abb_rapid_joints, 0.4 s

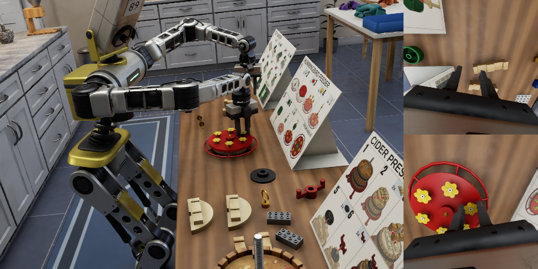R joints 88 -8 -99 58 -87 82 -60, 472 94 830, 0 0 -100, 80 59 0, 27. L joints 115 61 -123 91 -78 79 -63, 464 372 886, 0 0 -100, -100 -2 0, 40. Torso joints 336. Base. Camera 688 -1250 1506, -24 86 -44, 97 22 -10
T_ROB_R: MoveAbsJ [88.4,-8.3,-99.0,58.4,-86.6,81.8,-59.8], vmax, fine, tool0;
T_ROB_R: g_MoveTo 27.5;
T_ROB_L: MoveAbsJ [114.9,60.9,-123.4,90.6,-78.2,78.9,-63.5], vmax, fine, tool0;
T_ROB_L: g_MoveTo 40.5;
Set_torso [336.3];
Set_base [0.0,0.0,0.0];

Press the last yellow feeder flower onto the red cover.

T_ROB_R: MoveAbsJ [88.6,-8.2,-98.8,58.7,-86.6,82.0,-59.7], vmax, fine, tool0;
T_ROB_R: g_MoveTo 0.5;
T_ROB_L: MoveAbsJ [114.9,60.9,-123.4,90.7,-78.2,78.9,-63.5], vmax, fine, tool0;
